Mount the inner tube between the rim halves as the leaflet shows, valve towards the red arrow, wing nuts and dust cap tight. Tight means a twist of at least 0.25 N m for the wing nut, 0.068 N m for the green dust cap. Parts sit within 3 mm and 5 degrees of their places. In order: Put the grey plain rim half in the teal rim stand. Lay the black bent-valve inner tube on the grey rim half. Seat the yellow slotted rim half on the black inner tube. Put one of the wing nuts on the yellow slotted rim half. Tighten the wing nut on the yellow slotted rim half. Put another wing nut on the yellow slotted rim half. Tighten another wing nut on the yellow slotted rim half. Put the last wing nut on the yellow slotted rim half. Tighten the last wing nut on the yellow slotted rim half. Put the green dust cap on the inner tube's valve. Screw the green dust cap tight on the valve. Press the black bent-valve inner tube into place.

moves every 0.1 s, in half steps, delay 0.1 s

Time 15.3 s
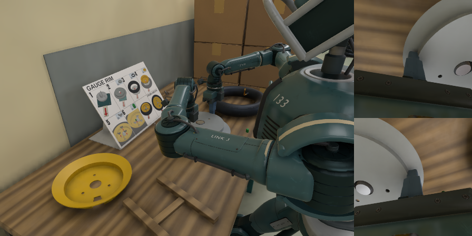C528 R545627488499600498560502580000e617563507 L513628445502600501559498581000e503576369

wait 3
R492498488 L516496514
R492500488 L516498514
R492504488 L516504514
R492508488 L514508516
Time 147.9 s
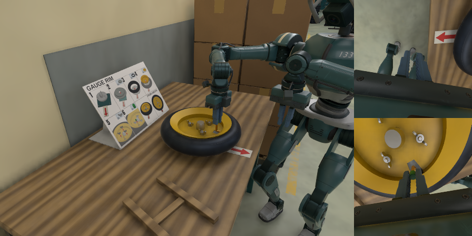C528 R544619459500600501578500563013e556566532 L596605426500600500429500571014e657563384

R500502500498624500500
R500502500500624500500
R502502500500622498500e500494500 Le500502500
R502502500500624498500
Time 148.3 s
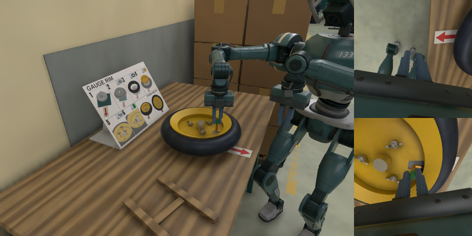C528 R544619459500600500595500470013e556566532 L596605426500600500429500571014e657564384

R502500500500624500500
R500500500500624500500
R500500500498622500500
R500500500498624500500
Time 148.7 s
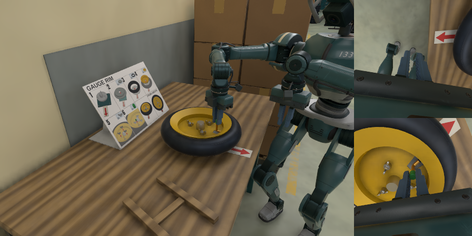C528 R544619459500600501546501411013e556566532 L596605426500600500429500571014e657564384

R500500500498624500500
R500500498498622498500e500494500 Le500502500
R500500498498622498500
R500500498498622500500
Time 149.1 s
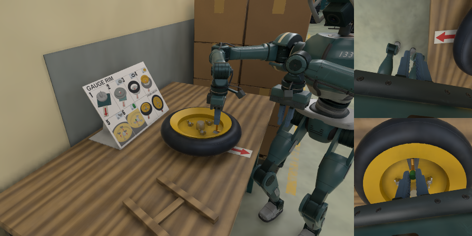C528 R544619459500600500460500408013e556565532 L596605426500600500429500571014e657564384

R500500498500614500500
R500500498500574500500
hold
hold
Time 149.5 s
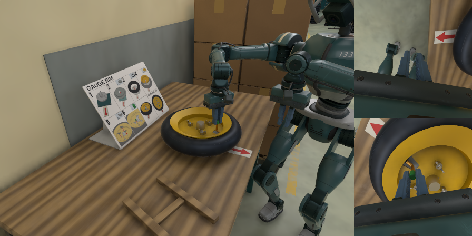C528 R544619459500600500407500462013e556565532 L596605426500600500429500571014e657564384

R500500500
R500500500498500500510
R500500500498500500509
hold
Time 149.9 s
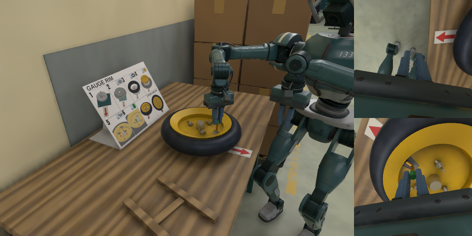C528 R544619459500600500407500462022e556565532 L596605426500600500429500571014e657564384

hold
R500500500500492500500
R500500500502452500500
R500500500502406500500
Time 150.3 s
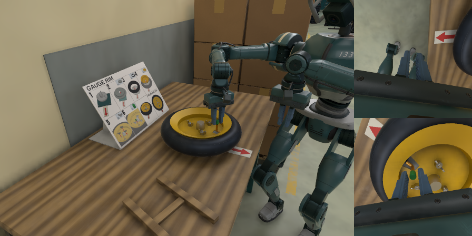C528 R544619459500600500408500460022e556565532 L596605426500600500429500571014e657564384

R500500500500382500500
R500500500500376500500
R500500500500376500500
R500500500500378502500
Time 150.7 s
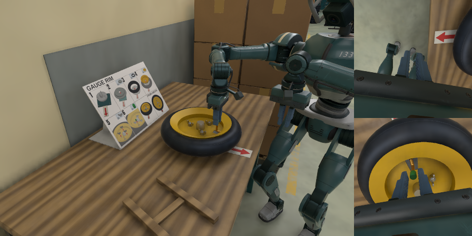C528 R544619459500600500461500408022e556566532 L596605426500600500429500571014e657564384

R500500500500378502500
R500500500502378500500
R500500500502376500500e500494498 Le502500500
R500500500500376500500
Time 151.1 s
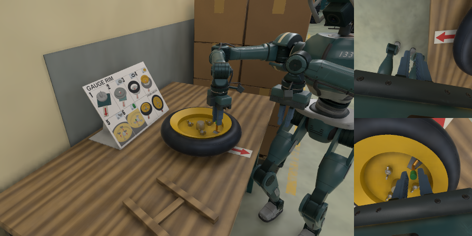C528 R544619459500600500546500411022e556566532 L596605426500600500429500571014e657564384

R500498502500376500500
R500498500500376500500
R500502500500376502500
R500502500500378502500
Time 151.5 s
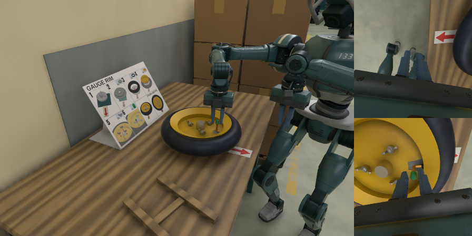C528 R544619459500600500598500481022e556566532 L596604426500600500429500571014e657564384

R500500500500376500500
R500498500500376500500
R500500500500378500500e500494502
R500500500502384502479
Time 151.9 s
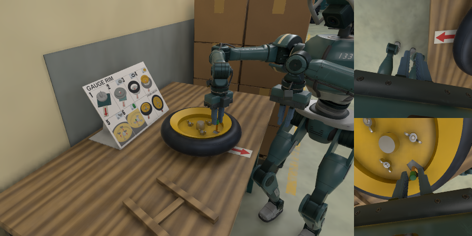C528 R544619459500600500577500564022e556567532 L596605426500600500429500571014e657564384

R500500500502426500500
R500500500500470500500
R500500500
R500500500500508500500
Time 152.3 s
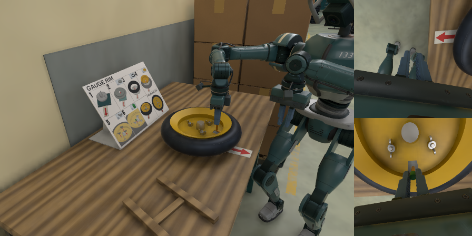C528 R544619459500600500532500595013e556566532 L596605426500600500429500571014e657563384

R500500500500550500500
R500500500500596500500
R498500500498618500500
R498500500498622500500
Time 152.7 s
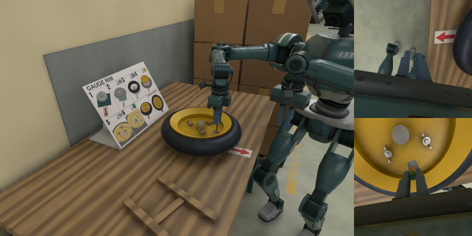C528 R544619459500600500570500572013e556566532 L596605426500600500429500571014e657563384

R498500500498624500500
R500500500500624500500
R500500500500622500500e500494500 Le500502500
R500500500498622500500
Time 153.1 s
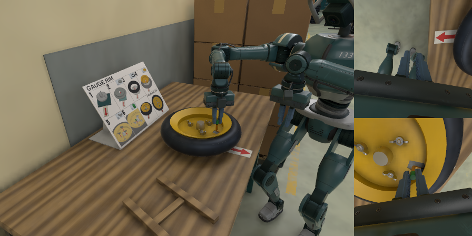C528 R544619459500600500600500501013e556566532 L596605426500600500429500571014e657563384

R500500500498624500500
R500500500498624498500
R498502500500624498500
R498502500500624498500
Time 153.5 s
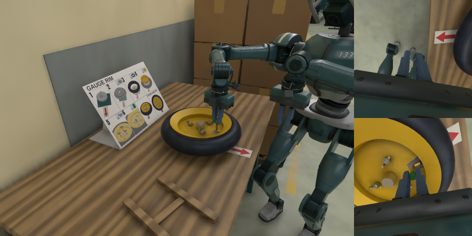C528 R544619459500600500556500417013e556566532 L596605426500600500429500571014e657564384

R500502502500622500500e500496500
R500502502500622500500
R500502502500624500500
R498502500500624500500
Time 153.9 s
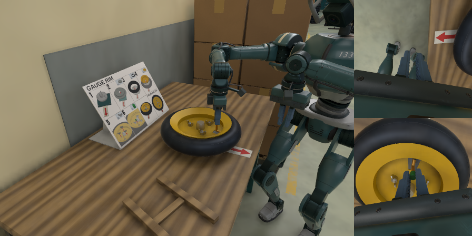C528 R544619459500600500471500404013e556566532 L596605426500600500429500571014e657564384

R498502500498624500500
R498502500498616500500e500496502
R500502500500576500500
R500502500500530500500
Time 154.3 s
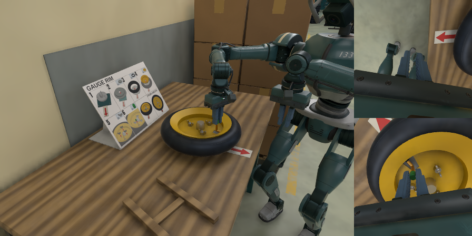C528 R544619459500600500409500458013e556565532 L596605426500600500429500571014e657564384

hold
hold
R500502502500500500510
R500502502500500500508
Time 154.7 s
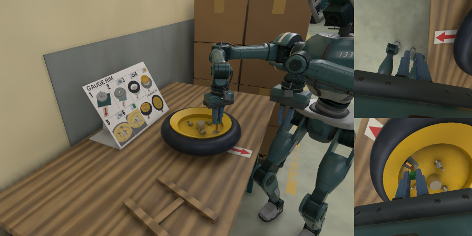C528 R544619459500600500407500463013e556565532 L596605426500600500429500571014e657564384

R500500500
hold
R500498498500476500500
R500500500500432500500
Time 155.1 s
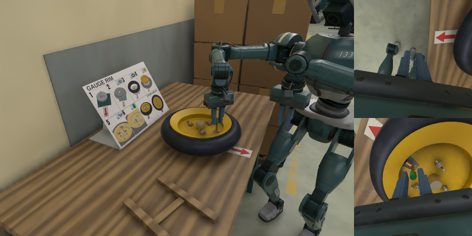C528 R544619459500600500408500461021e556565532 L596605426500600500429500571014e657564384

R500500500500400500500
R500500500500390500500
R500500500500390500500
R500500500500390500500
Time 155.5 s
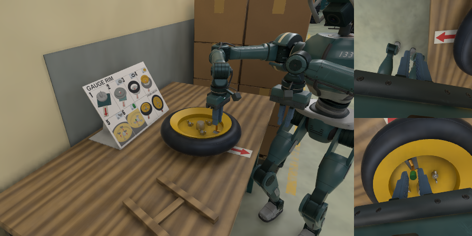C528 R544619459500600500454500411021e556566532 L596605426500600500429500571014e657564384

R498500500500390502500
R500500500500390502500
R500500500502390500500
R500500500502390500500
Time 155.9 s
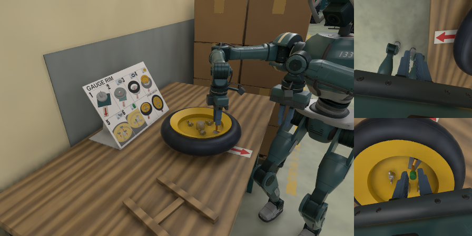C528 R544619459500600500532500405021e556566532 L596605426500600500429500571014e657564384

R500500500500388500500
R502500500500390500500
R500500500500388502500e500494502 Le500502500
R500500500500390502500
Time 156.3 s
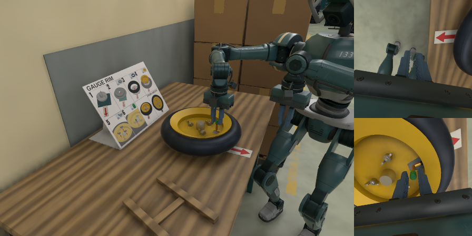C528 R544619459500600500585500448021e556566532 L596605426500600500429500571014e657564384

R500500500500390500500
R500500500500390500500
R500500500500388500500
R500500500500390500500
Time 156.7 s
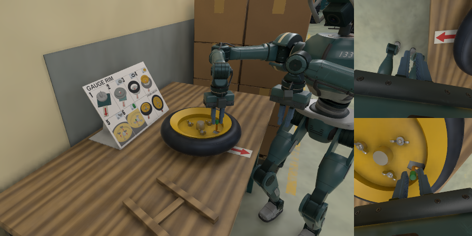C528 R544619459500600500597500525021e556566532 L596605426500600500429500571014e657564384

R500500500502390500500
R500500500502390502500
R500500500500412500479
R500500500500456500500
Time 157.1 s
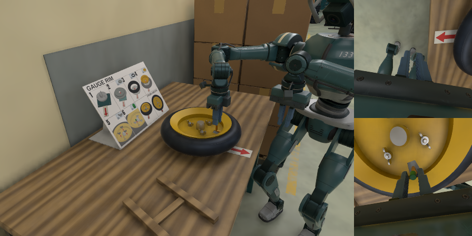C528 R544619459500600500542500591021e556566532 L596605426500600500429500571014e657564384

hold
R500500500500498500500
R500500500500524500500
R500500500500566500500
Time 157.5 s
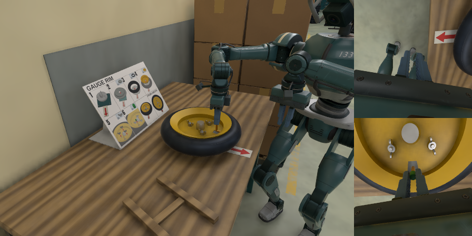C528 R544619459500600500532500595013e556566532 L596605426500600500429500571014e657564384

R500500500500598500500e500494500 Le500502500
R500500500500610500500
R500500500498612500500
R500500500498612500500
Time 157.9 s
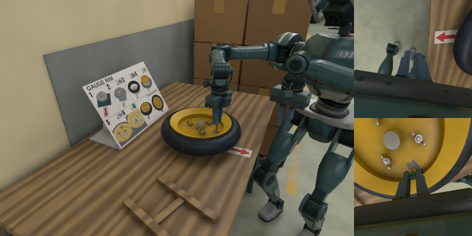C528 R544619459500600501585500552013e556566532 L596605426500600500429500571014e657564384

R500500498498610500500
R500500498500610500500
R500502498500612500500
R500502500498612500500e502494502
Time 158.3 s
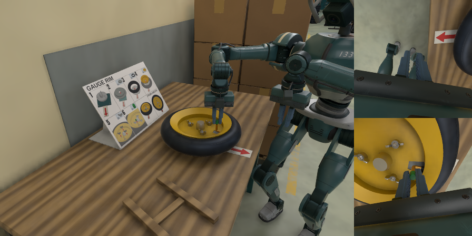C528 R544619459500600500599500485013e556566532 L596605426500600500429500571014e657564384

R500502500498612500500 Le500498500
R500502500498612498500
R500502500500610498500
R500502500500610500500
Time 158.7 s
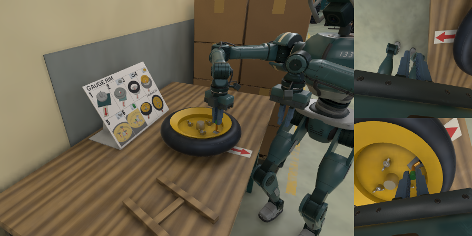C528 R544619459500600500558500418013e556565532 L596604426500600500429500571014e657564384

R500502500500610500500
R500502500500610500500
R500502500500610498500
R500502500498612498500
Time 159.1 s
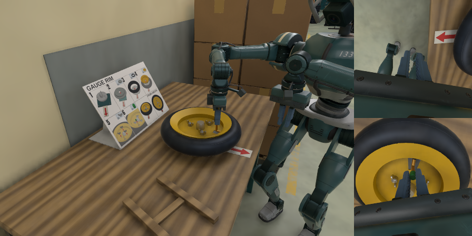C528 R544619459500600500472500404013e556565532 L596605426500600500429500571014e657564384

R500502500498612500500
R500502500500610500500
R500502500500586500500
R500502500500544500500
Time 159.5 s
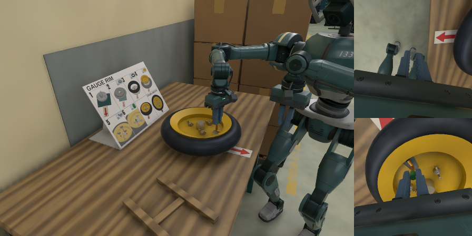C528 R544619459500600500417500445013e556566532 L596605426500600500429500571014e657564384

hold
R500502500500502500500
hold
hold
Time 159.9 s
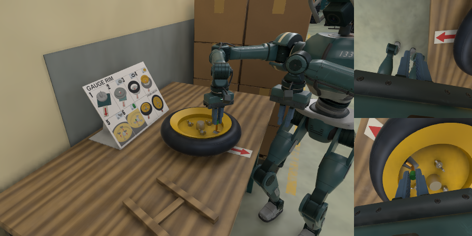C528 R544619459500600500407500462013e556566532 L596605426500600500429500571014e657564384

R500502500500498500510
R500502500500498500508
hold
hold
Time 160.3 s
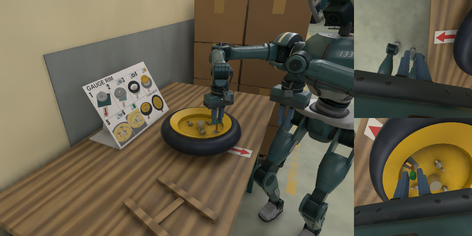C528 R544620459500600500407500462021e556566532 L596605426500600500429500571014e657564384

R500498500500476500500
R500498500500434500500
R500498500500402500500
R500500500500390500500
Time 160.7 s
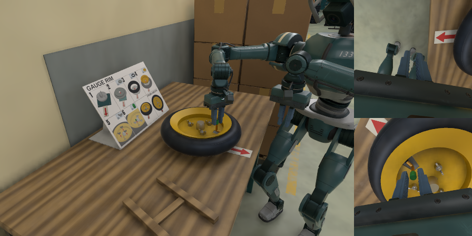C528 R544620459500600500423500436021e556566532 L596605426500600500429500571014e657564384

R500500500500388500500
R500500500500388500500
R500500500500388500500
R500500500500388500500e500494498 Le500502500
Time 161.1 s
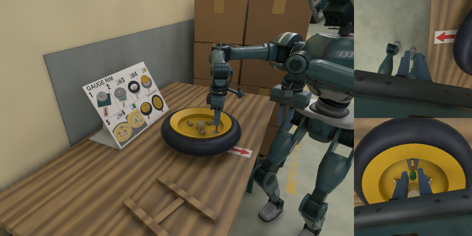C528 R544619459500600500492500400021e556566532 L596605426500600500429500571014e657564384

R500500500500388502500
R500500500500388502500
R500500500500388502500
R500500500502388500500
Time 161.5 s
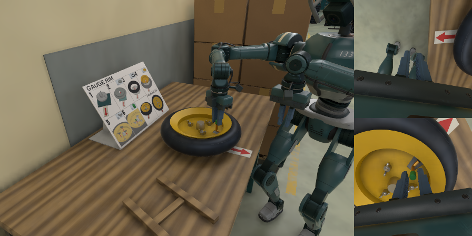C528 R544619459500600500559500419021e556566532 L596605426500600500429500571014e657564384

R500500500502390500500
R500500500500388500500
R500500500500388500500
R500500500500390500500
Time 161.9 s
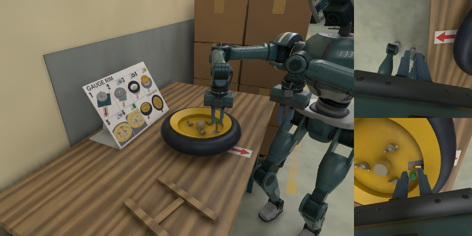C528 R544619459500600500600500496021e556566532 L596605426500600500429500571014e657564384

R500500500500388500500
R500500500500388502500
R500500500500388502500
R500500500500390500500
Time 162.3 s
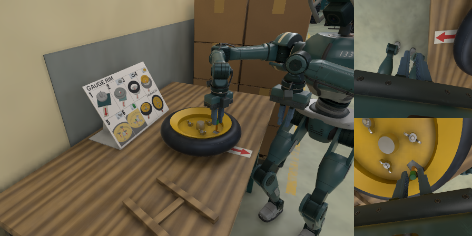C528 R544619459500600500579500562021e556566532 L596605426500600500429500571014e657564384

R500500500502412500479
R500500500500454500500
hold
R500498500500500500500
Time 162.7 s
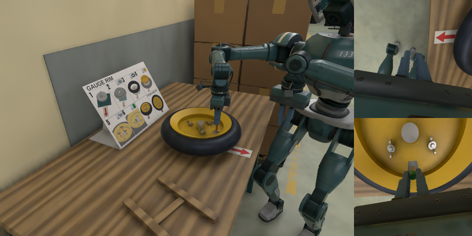C528 R544620459500600500530500595013e556567532 L596605426500600500429500571014e657564384

R500498500500526500500
R500498500500568500500
R500498500500598500500
R500500500500610500500
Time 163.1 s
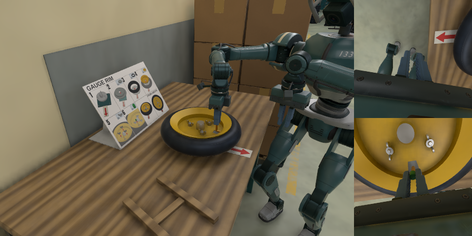C528 R544619459500600500558500582013e556567532 L596605426500600500429500571014e657564384

R500500500500612500500e500490500 Le502500500
R500500500500610500500
R500500500498612500500
R500500500498612500500
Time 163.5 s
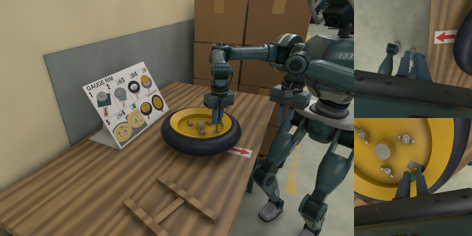C528 R544620459500600501599500515013e556566532 L596605426500600500429500571014e657564384

R502500500498610500500
R502500500500612500500
R502500498500612498500
R500498498500610498500
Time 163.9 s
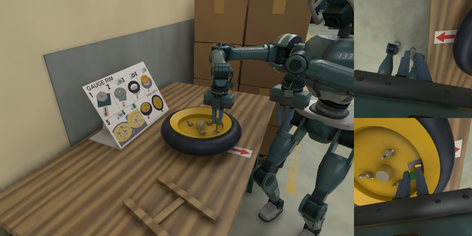C528 R544620459500600501585501448013e556566532 L596605426500600500429500571014e657564384

R500498498498610500500
R502500500498612500500e500492504
R502498500498612500500
R502498500500612498500
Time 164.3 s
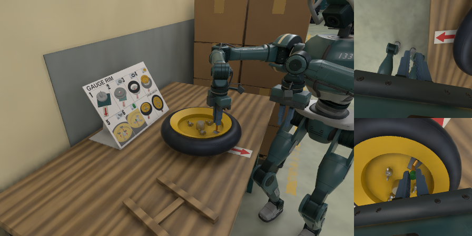C528 R544620459500600500522500402013e556566532 L596605426500600500429500571014e657564384

R500498500500610498500
R500498500498610500500
R500498500498596500500
R500500500500570500500
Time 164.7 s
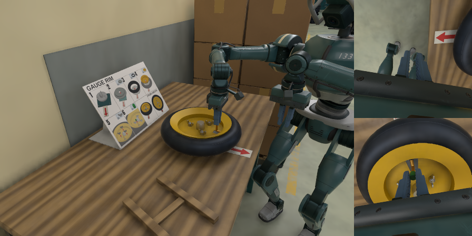C528 R544620459500600500438500422013e556565532 L596605426500600500429500571014e657564384

R500500500500472500500
hold
hold
hold
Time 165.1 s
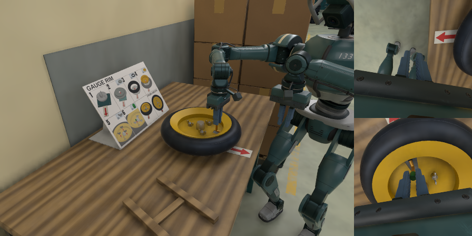C528 R544620459500600500442500419012e556566532 L596605426500600500429500571014e657564384

hold
R500500500500534500500
R500500500500566500500
R500500500500574500500
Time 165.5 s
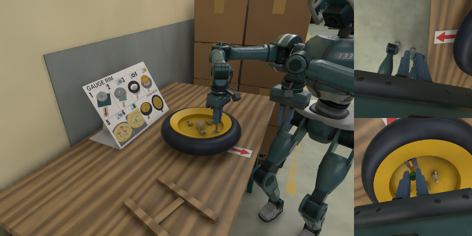C528 R544620459500600500425500434013e556566532 L596605426500600500429500571014e657564384

R500500500500562500500
R500500500500538500500
hold
hold
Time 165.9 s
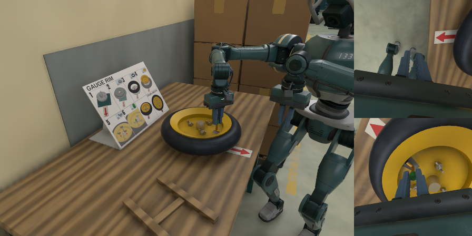C528 R544620459500600500409500458013e556566532 L596605426500600500429500571014e657564384

hold
R502500500500524500500
R502500500500542500500
R500500500500534500500
